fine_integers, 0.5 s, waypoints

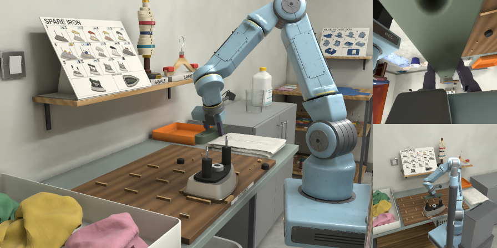R 401 -48 207, -14 -40 -91, 96 -28 -2, 35. Base. Camera 223 1192 513, 22 -95 -22, -97 -23 0
40050,-4826,20679,22743,17123,-5238,3487,0,0,0

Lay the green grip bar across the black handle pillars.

38207,-4298,20392,22753,16988,-5174,2565,8,2,0
